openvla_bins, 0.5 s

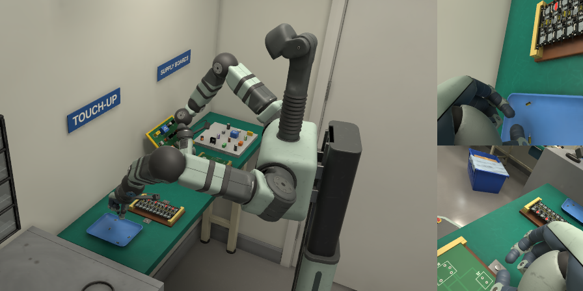R -91 87 1834, 31 86 39, -23 47 -85, 4, tips 14 27 90, 15 51 92, 6 36 62, -8 34 55. L -324 230 1562, -22 90 38, 48 44 -76, 4, tips 14 -27 91, 15 -51 92, 5 -37 62, -8 -34 55. Base. Camera 1049, 8 -87 -49

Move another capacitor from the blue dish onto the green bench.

128 128 128 128 128 128 13 128 128 128 128 128 128 128 128 128 128 128 128 120 135 122 145 72 86 13 128 128 128 128 128 128 128 128 128 128 128 128 128 128 128
